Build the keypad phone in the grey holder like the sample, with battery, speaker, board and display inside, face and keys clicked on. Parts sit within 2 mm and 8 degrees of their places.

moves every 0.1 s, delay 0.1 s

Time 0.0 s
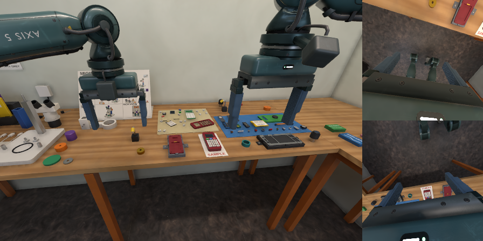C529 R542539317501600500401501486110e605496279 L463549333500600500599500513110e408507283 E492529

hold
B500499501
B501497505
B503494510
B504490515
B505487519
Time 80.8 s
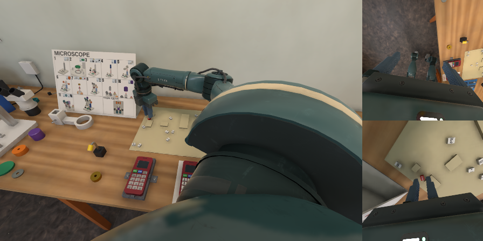C543 R462619387501600500577499436019e530560355 L396543270500600500555500583110e398501196 E443543

R500506500
R499510500
R499510500500501500500
R500507500
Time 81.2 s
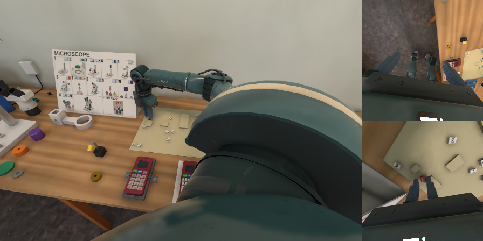C543 R462622387501600501577499436019e529561355 L396543270500600500555500583110e398501196 E443543

R500504500
R500502500500500500488
hold
hold
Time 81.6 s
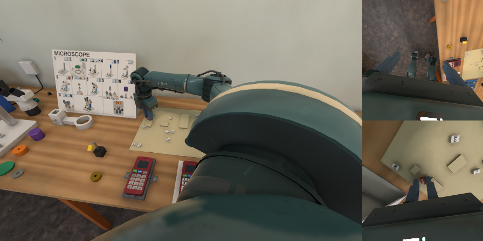C543 R462623387501600501576499435016e529562354 L396543270500600500555500583110e398501196 E443543

hold
R500499500
R500488500500500501497
R500476497500497501500
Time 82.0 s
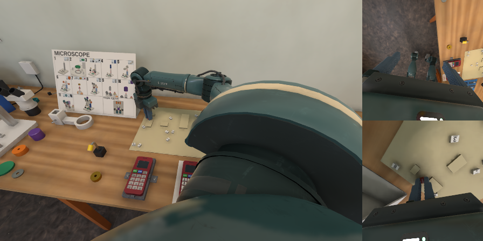C543 R462623387501600500576499435009e529562354 L396543270500600500555500583110e398501196 E443543

R502472484500486500500
R503477469500474500500
R505487455500462500500
R507495445500453500500
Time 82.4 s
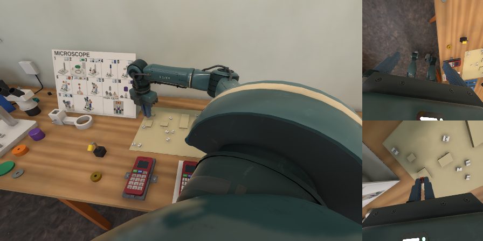C543 R463613378500600501591500458009e534558355 L396543270500600500555500583110e398501196 E443543

R508499440500450500500
R507501439499449500500
R507501438499448500500
R507501439499449499500
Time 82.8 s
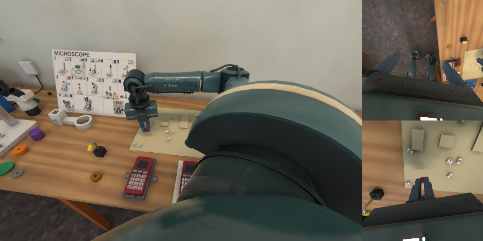C543 R466612352500600500595500530009e541557355 L396543270500600500555500583110e398501196 E443543

R507500439500449499500
R506500439500449500500e490504501
R506501443499452500500e486505501
R506501448499457500500
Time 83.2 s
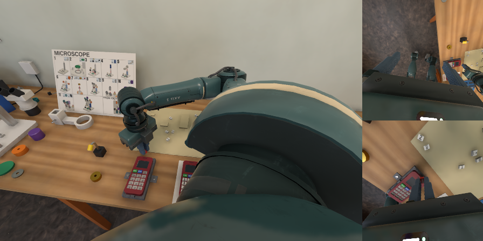C543 R469612324500600500542500591009e538558355 L396543270500600500555500583110e398501196 E443543

R504506463500469500500
R503510478500482500500
R501508491499492500500
R500504497
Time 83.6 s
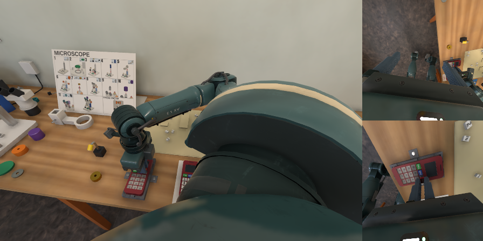C543 R471615312500600500511500599009e534562354 L396543270500600500555500583110e398501196 E443543

hold
hold
hold
R500502501497500503500
R500504501494500506500
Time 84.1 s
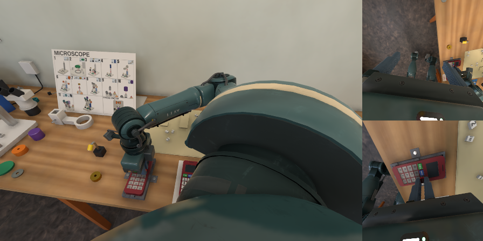C543 R471615312500600500511500599009e534562354 L396543270500600500555500583110e398501196 E443543

R500504501
R500504500498500501500
R501503501
R502502502
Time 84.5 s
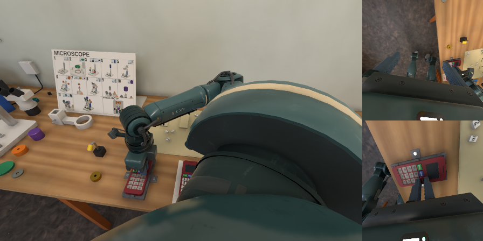C543 R471617313495600494511507599009e539561354 L396543270500600500555500583110e398501196 E443543

R501502501504500497500
R500502500507500494500
R499502500
hold
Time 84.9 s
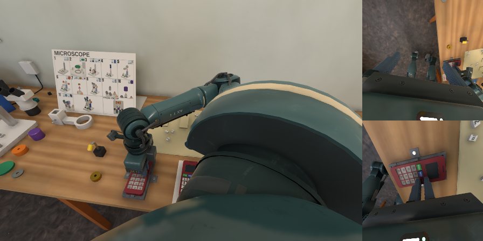C543 R471617313499600498511502599009e535562354 L396543270500600500555500583110e398501196 E443543

hold
hold
R500500500500500500506
hold
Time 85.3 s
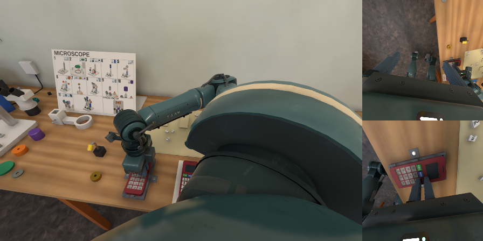C543 R471617313500600500511500599009e534563354 L396543270500600500555500583110e398501196 E443543

hold
hold
hold
R500497500
R499495500500501499492
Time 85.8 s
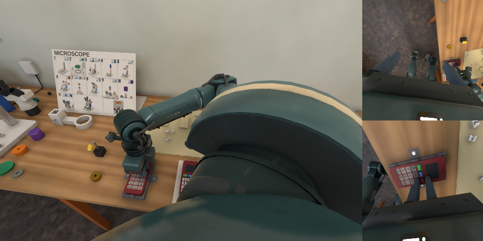C543 R471617313500600500511500599015e534563354 L396543270500600500555500583110e398501196 E443543

hold
R499499500500500500500
hold
R500500500
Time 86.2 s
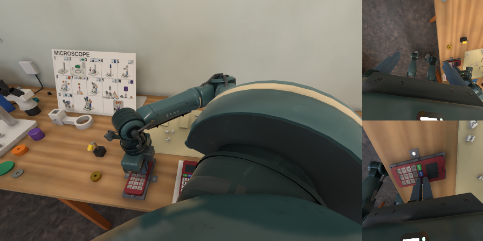C543 R471616313501600500511500599004e534563354 L396543270500600500555500583110e398501196 E443543

R500504500
R500508500
R500509500
R500507500
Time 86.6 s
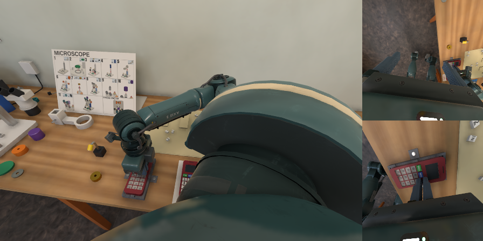C543 R471618313500600500511500599004e534563354 L396543270500600500555500583110e398501196 E443543

hold
hold
hold
R503496505500502500500
R506487513500505500500
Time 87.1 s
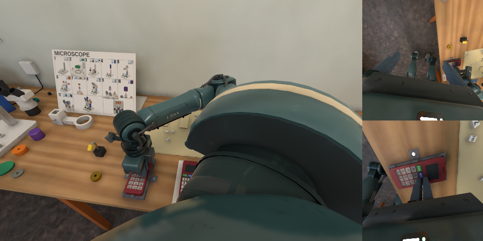C543 R471618313500600500511500599004e534563354 L396543270500600500555500583110e398501196 E443543

R513487530500512500500
R520494546500518500518
R524498557500522500500
R525499559500522500500
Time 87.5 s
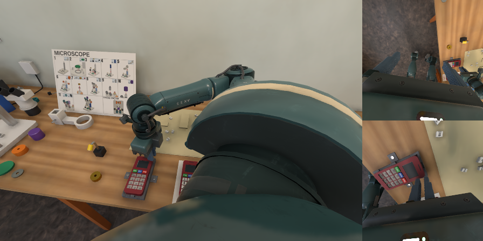C543 R477614328500600500531500595014e545556354 L396543270500600500555500583110e398501196 E443543

R524500557500522500500
R521502552500520500500
R514510535500513500500
R507518517500506499500
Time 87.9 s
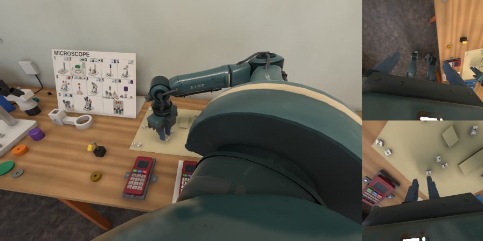C543 R486615351500600499558501581022e560546351 L396543270500600500555500583110e398501196 E443543

R503515505501502499500
R500506501501501500500
hold
hold
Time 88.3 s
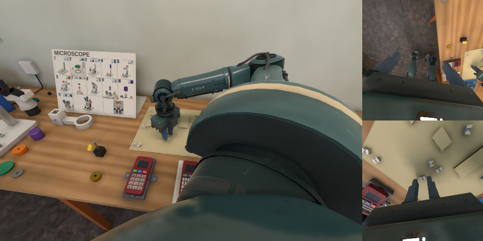C543 R487619353500600500561500579022e560546351 L396543270500600500555500583110e398501196 E443543

hold
R500505500
R500510500
R500510500
R500507500
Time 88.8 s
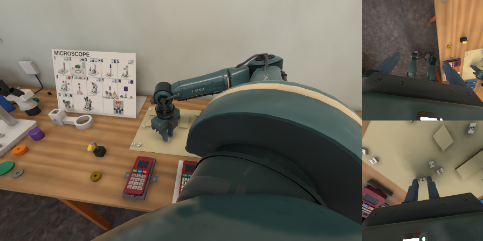C543 R488622353501600500561500579022e560547351 L396543270500600500555500583110e398501196 E443543

R500504500
R500502500500500500486
R500501500
hold
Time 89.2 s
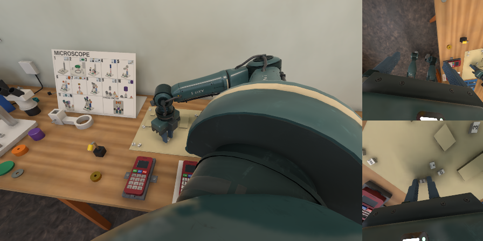C543 R487624353500600500561500579014e559547351 L396543270500600500555500583110e398501196 E443543

hold
R500498500
R500488500
R498477497500501500500
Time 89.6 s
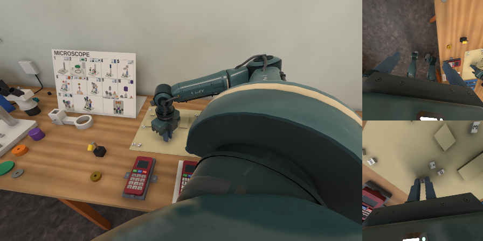C543 R487623353500600500561500579013e559547351 L396543270500600500555500583110e398501196 E443543

R491473485500510500500
R482476470500521500500
R474486457500529500500e475515508
R471495451500534500500e464520509
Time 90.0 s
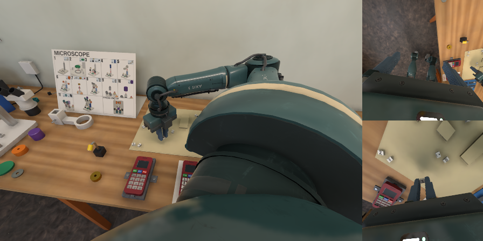C543 R482613345500600500576500565013e558547352 L396543270500600500555500583110e398501196 E443543

R469500448500536500500e456528507
R469501448500536500500e451531504
R470501450499535500500
R473501455499532500500
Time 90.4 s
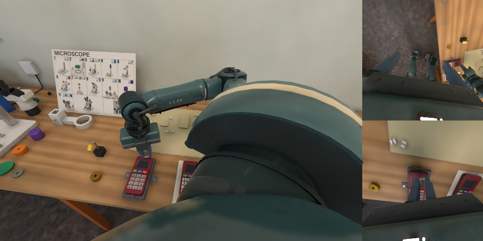C543 R469612323500600501598499520013e540558354 L396543270500600500555500583110e398501196 E443543

R481505467499524500500
R488510480500515500500
R495508491500507500500
R498503497
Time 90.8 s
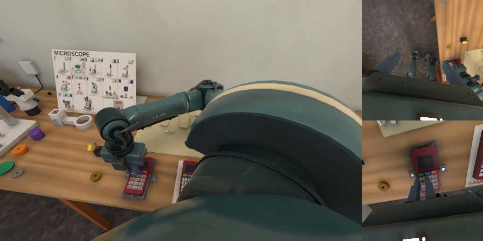C543 R462615310501600500599499490013e524567352 L396543270500600500555500583110e398501196 E443543

R500501500
hold
hold
hold
R500502501497500504500
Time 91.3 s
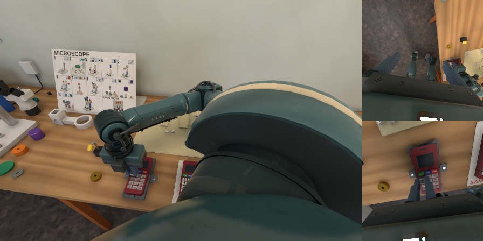C543 R462615310500600500599500489013e524568352 L396543270500600500555500583110e398501196 E443543

R499504501494500506500
R500504501495500505500
R500504500
R501503500
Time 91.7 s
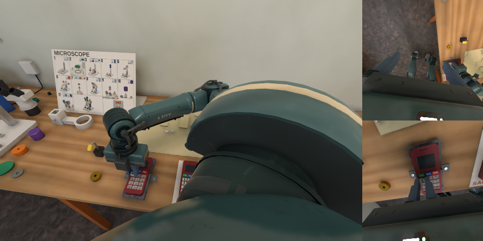C543 R462617310494600494599505489013e529568352 L396543270500600500555500583110e398501196 E443543

R502502501500500499500
R501501501503500497500
R499501500506500494500
R499501500505500495500
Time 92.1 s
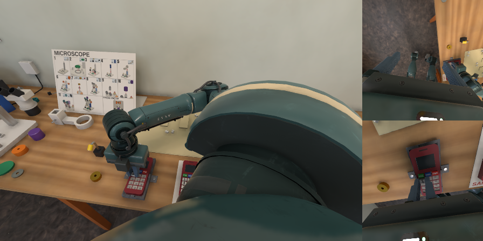C543 R462617311497600497599503489013e528568352 L396543270500600500555500583110e398501196 E443543

hold
hold
R500500500500500500510
R500500500500500500506
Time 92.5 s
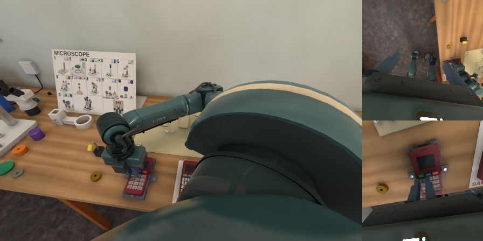C543 R462617311500600500599500489013e525569352 L396543270500600500555500583110e398501196 E443543

hold
hold
hold
R500497500
R500495500500500500488
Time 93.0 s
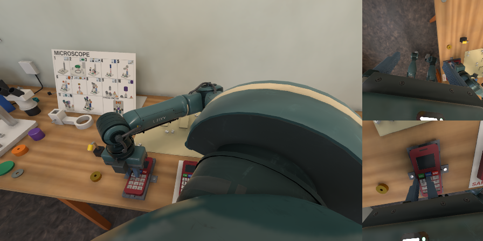C543 R462617310500600500599500489019e525569352 L396543270500600500555500583110e398501196 E443543

R500496500
R500498500
hold
R500500500
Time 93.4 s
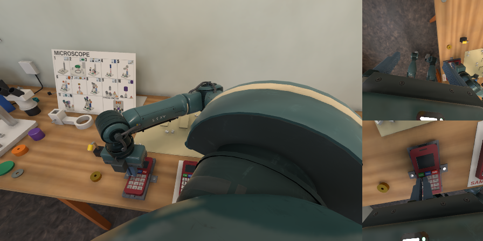C543 R462616310500600500599500489005e524569352 L396543270500600500555500583110e398501196 E443543

R500505500
R500509500
R500509500
R500507500
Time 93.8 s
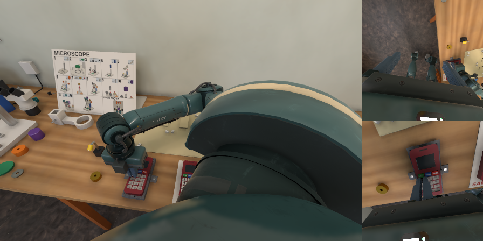C543 R462618311500600500599500489005e525569352 L396543270500600500555500583110e398501196 E443543

hold
hold
R499496503500497500500
R498488507500491500500
R496487516500475500500
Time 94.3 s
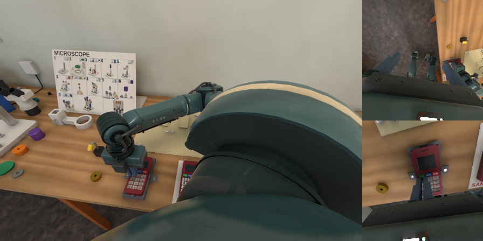C543 R462616311500600500600500492005e525569352 L396543270500600500555500583110e398501196 E443543

R494493524499459500514
R492497531499450500500
R491499533500447500500
R491500533500446501500
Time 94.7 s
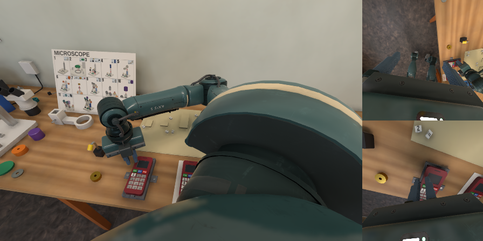C543 R459614322501600500587500550018e527564354 L396543270500600500555500583110e398501196 E443543

R491500533500446500500
R491500534500445500500
R491500533500446501500e500489503
R492501531500449501500
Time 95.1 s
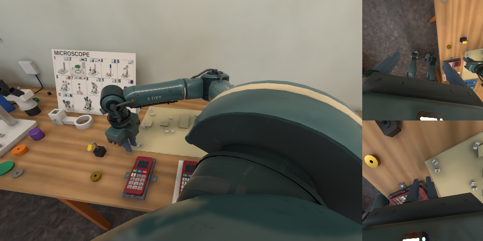C543 R455614336501600500525500597019e527560355 L396543270500600500555500583110e398501196 E443543

R493503527501454501500
R495511518501469501500
R497517509500485500500
R499514503500495500500
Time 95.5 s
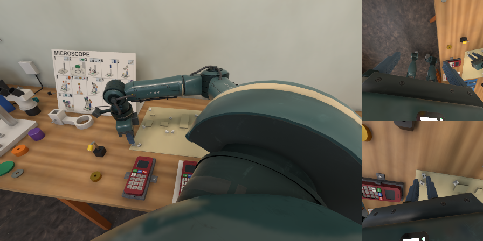C543 R452617346500600500471500596019e527558356 L396543270500600500555500583110e398501196 E443543

hold
hold
R500500500
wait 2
R500505500
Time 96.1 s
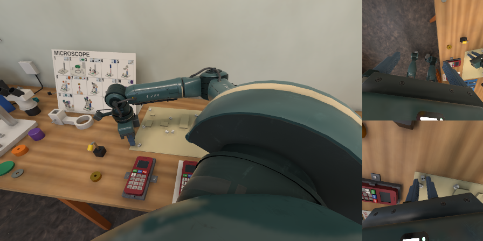C543 R452620347500600500469500595019e527559355 L396543270500600500555500583110e398501196 E443543

R500509501
R500510500
R501507500
R500504500
